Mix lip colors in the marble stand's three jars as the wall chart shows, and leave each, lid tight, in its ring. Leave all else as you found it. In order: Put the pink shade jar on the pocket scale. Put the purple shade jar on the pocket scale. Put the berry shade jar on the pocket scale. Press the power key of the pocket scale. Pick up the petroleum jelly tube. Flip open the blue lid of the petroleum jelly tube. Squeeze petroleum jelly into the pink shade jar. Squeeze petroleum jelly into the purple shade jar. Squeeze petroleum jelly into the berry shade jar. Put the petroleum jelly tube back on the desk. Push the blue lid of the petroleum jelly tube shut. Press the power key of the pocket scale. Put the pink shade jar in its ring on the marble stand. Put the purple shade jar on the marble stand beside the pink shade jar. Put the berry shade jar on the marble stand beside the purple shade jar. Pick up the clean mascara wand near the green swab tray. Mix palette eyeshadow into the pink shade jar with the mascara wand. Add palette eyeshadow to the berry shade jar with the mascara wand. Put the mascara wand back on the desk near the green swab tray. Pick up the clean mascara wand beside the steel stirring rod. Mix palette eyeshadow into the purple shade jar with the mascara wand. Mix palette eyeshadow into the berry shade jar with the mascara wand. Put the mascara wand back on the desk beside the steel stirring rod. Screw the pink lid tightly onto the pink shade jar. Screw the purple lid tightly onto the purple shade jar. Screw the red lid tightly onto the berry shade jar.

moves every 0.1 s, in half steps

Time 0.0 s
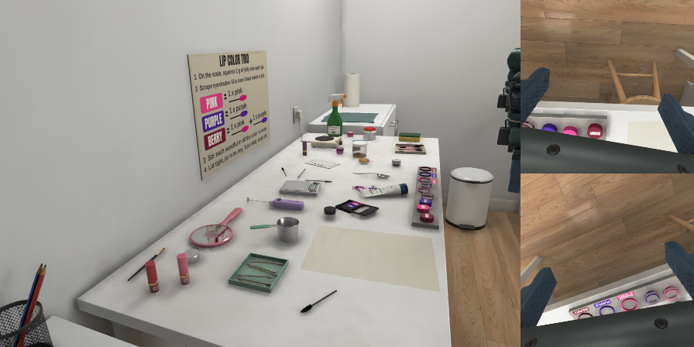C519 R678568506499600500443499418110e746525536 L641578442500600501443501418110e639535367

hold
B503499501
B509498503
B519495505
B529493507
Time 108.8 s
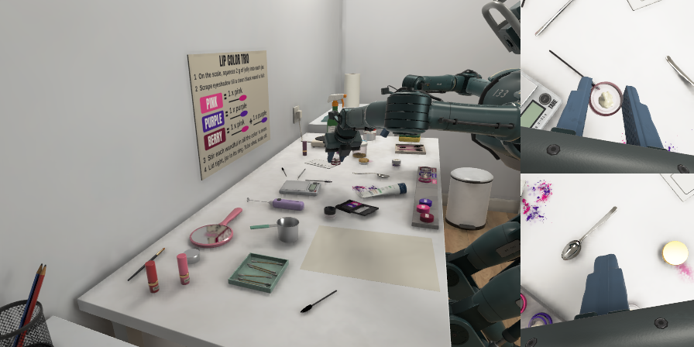C519 R609580578447582480465500594000e706541621 L563591546495577564600501507031e574534438

L626488520500536500500e502486511
L626494520499534498500
L625498518499534498500
L626502517500534500500
L625506515500534500500
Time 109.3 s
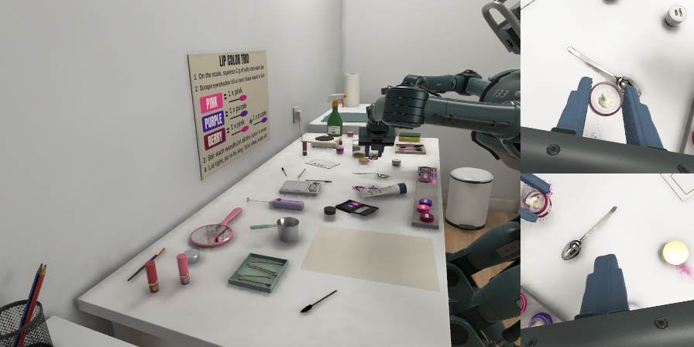C519 R609580578447582480465500594000e706541621 L597590551515577562597501475031e575532443

L624510516499534498500
L622514517499534498500e505502552
L624520516502534499500e510506563
L623524515502534499500e514514568
L616528512500532500500e517518568
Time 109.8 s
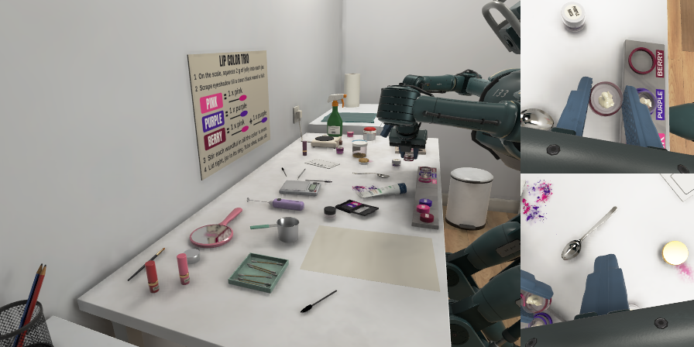C519 R609580578447582480465500594000e706541621 L630595555535577554584501446031e577534459

L590524510500526500500e516516557
L562518507500518500500
L531510503
hold
hold
hold
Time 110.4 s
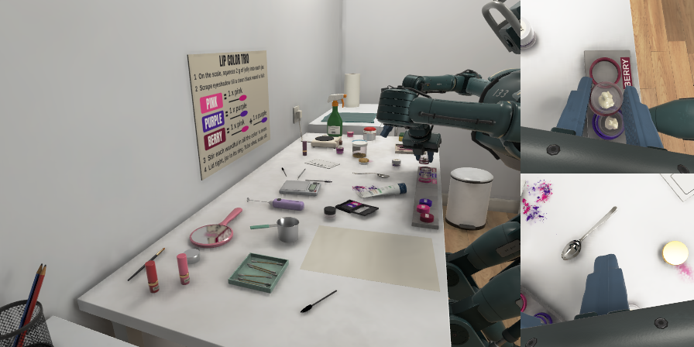C519 R609580578447582480465500594000e706541621 L642599556540577550578501437031e580536468

hold
L520508530499500498500
L537520552499502498500
L533530543
L512532518
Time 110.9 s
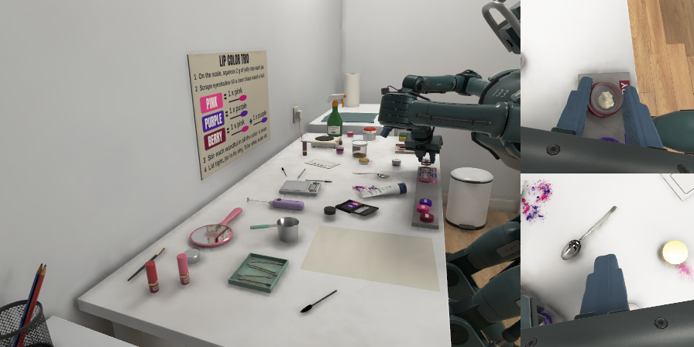C519 R609580578447582480465500594000e706541621 L647603564541577549577499436031e584540477

L502522503
hold
L500500500
hold
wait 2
L500502500
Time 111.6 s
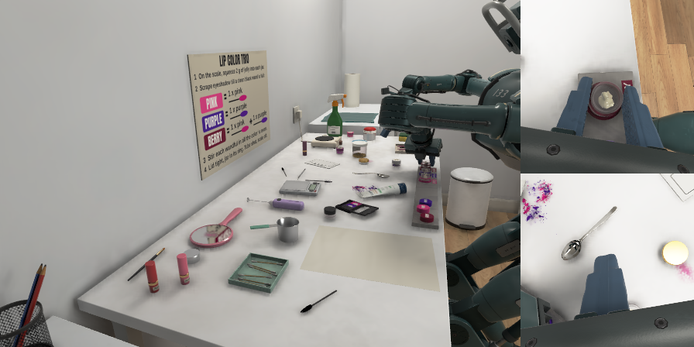C519 R609580578446582480465500594000e706541621 L648605564541577549577500436031e584541477

L500504500
L500506500
L500508500
L500508500
L500508500
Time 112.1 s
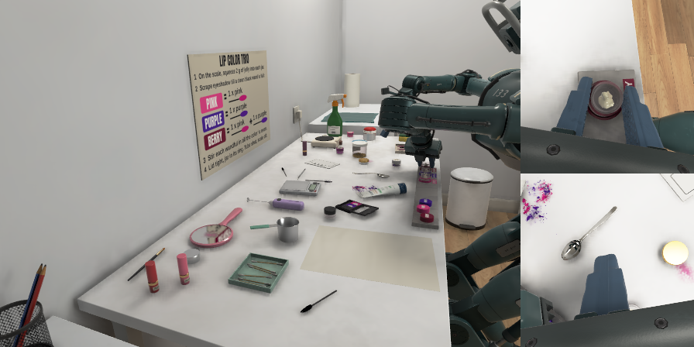C519 R609580578447582480465500594000e706541621 L648607564541577549577500436031e584542478

L499508498
L499510498
L499510498500498500500
L500500500500500500500
hold
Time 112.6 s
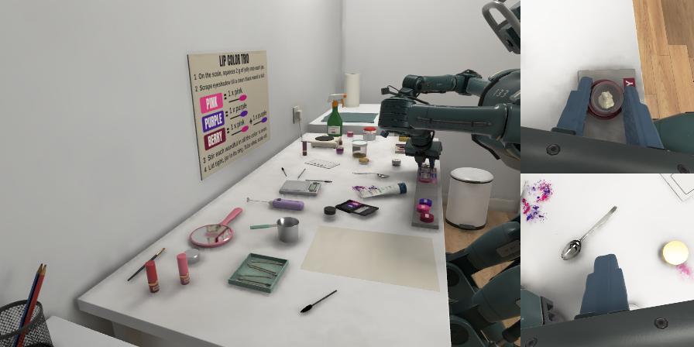C519 R609580578446582480465500594000e706541621 L647607564541576550577500436031e584543477

hold
hold
hold
L500500500500500500512
hold
hold
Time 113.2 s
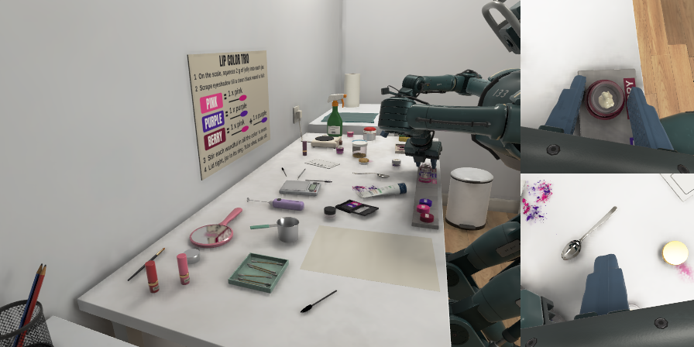C519 R609580578446582480465500594000e706541621 L648607564541576550577500436043e584543477

hold
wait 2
L500478500
L494460492498500501500
L471460459496502505500
L447472425494502506500
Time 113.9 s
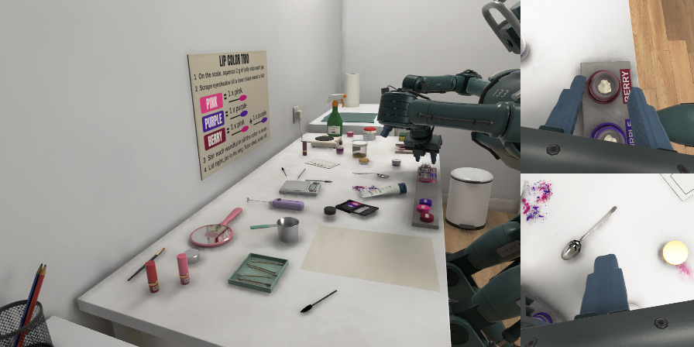C519 R609580578446582480465500594000e706541621 L643600559540578548577501436043e582538473

L431484404493504507500
L427492397491504508500
L426496396491504508500e477484390
L425498394489504509500e485486387
L426498396489504509500e494492386
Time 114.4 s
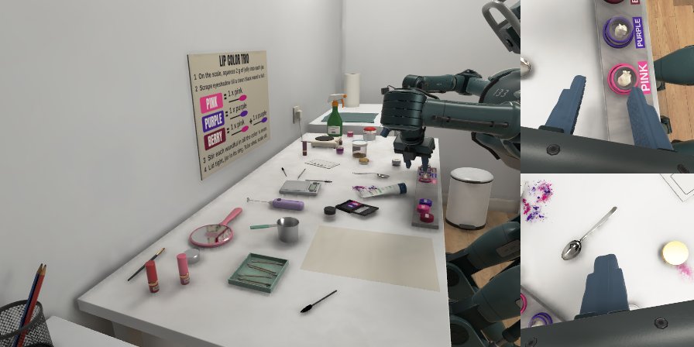C519 R609580578446582480465500594000e706541621 L623598531535584541575502433043e575534445

L425500394490504507500e502496381
L425500394490504507500
L423500395489504509500
L423502395489504509500
L425502394489504509500
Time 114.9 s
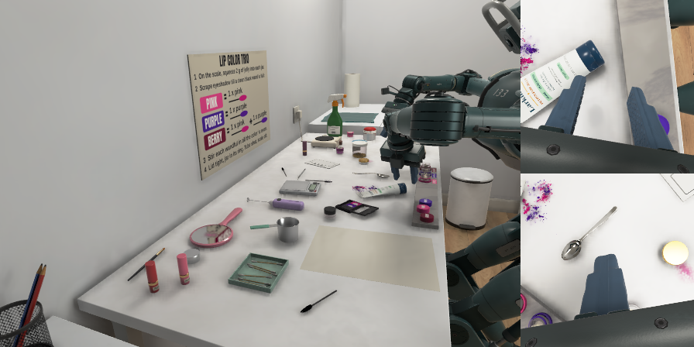C519 R609580578446582480465500594000e706541621 L603598503529590533572502431043e579534414

L425504394489504509500e541502406
L422504393491504508500e544506415
L422502393491504508500e548508420
L422504393489504509500
L423504395489504509500
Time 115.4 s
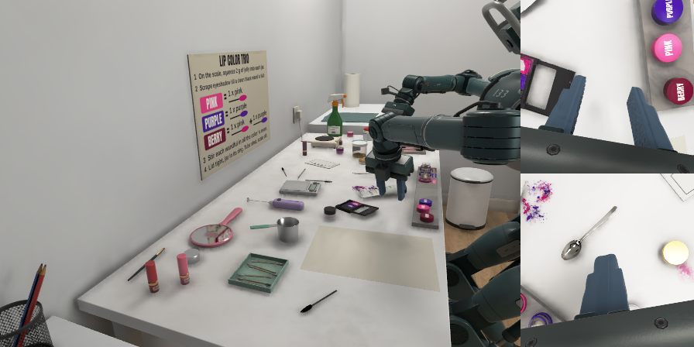C519 R609580578446582480465500594000e706541621 L583598475523594525570502428043e591536391

L422504393489504509500
L422506391489504509500
L422506393489504509500
L423506395489502509500
L422508393489502509500e524504479
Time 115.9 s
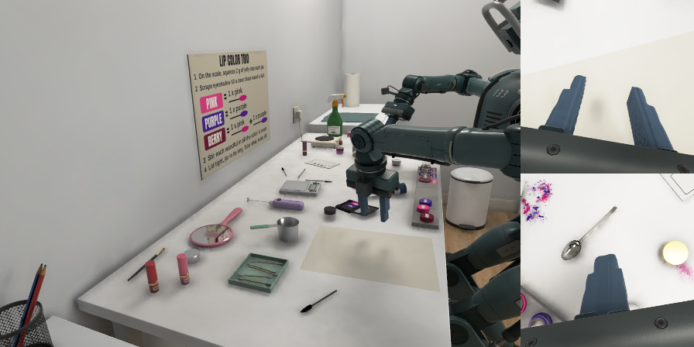C519 R609580578446582480465500594000e706541621 L562599447516597517567502426043e601541380

L422508393489504509500e517500486
L423506395489504509500e512502489
L423508395489504509500e507500496
L422508393489504509500
L422508393489504509500
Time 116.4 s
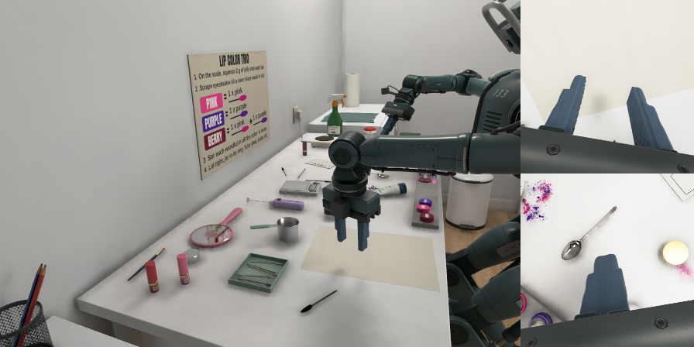C519 R609580578446582480465500594000e706541621 L542601419508599508565501424043e603541378

L422510393489504509500
L422510393491504511500
L425510398491502511500
L440508417491502508500
L458506444493502507500
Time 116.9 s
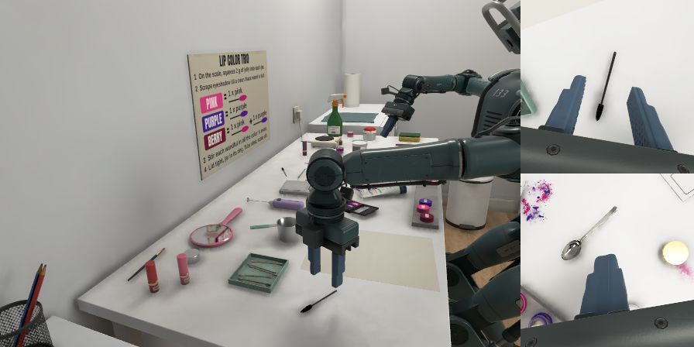C519 R609580578447582480465500594000e706541621 L524603394501600501562500422043e598541382

L477502472
hold
L497500499
hold
L499504498500500500477
L492518496
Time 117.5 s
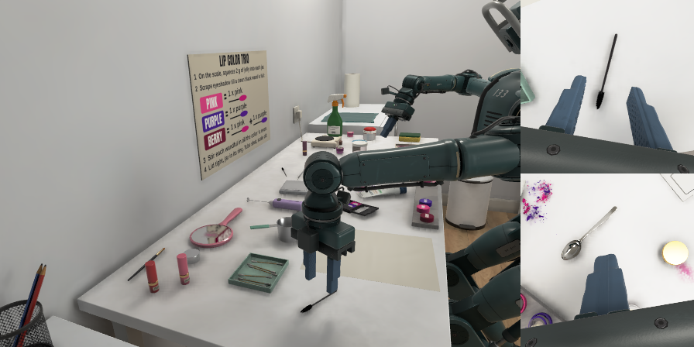C519 R609580578446582480465500594000e706541621 L522604392500600500562500422038e597541384

L486532493499502498500
L489534495
L496526498
L499514498
hold
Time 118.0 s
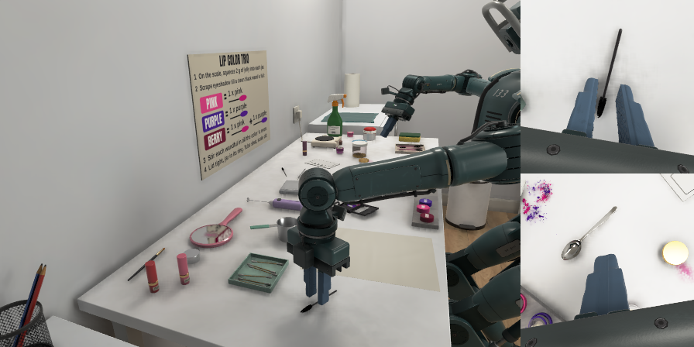C519 R609580578446582480465500594000e706541621 L520611390501600500561500421020e594543387

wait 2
L500500500
L500504500
L501506502
L501508502
L500510500
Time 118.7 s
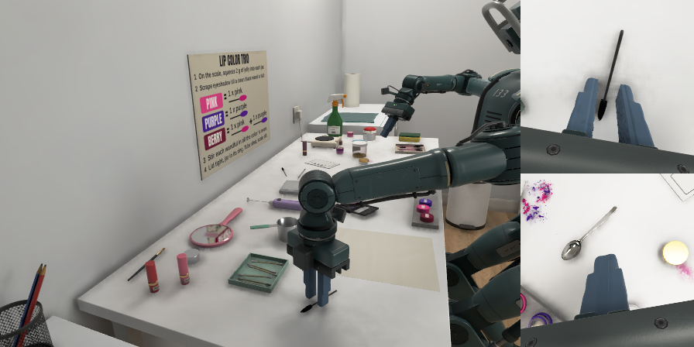C519 R609580578447582480465500594000e706541621 L520612391500600500561500421020e594543387

L500512500
L500512500
L500510500
L500510500499500503500
L500500500500500500500
